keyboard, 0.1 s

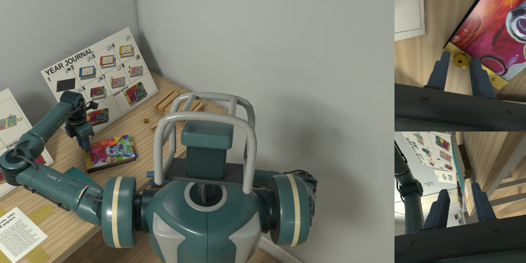R -146 1007 848, -99 17 -2, 17 98 6, 34. L -408 1027 1019, 0 100 0, 70 0 -71, 31. Base. Camera 1071, 0 68 73, 100 0 0

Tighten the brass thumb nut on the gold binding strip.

L> q12
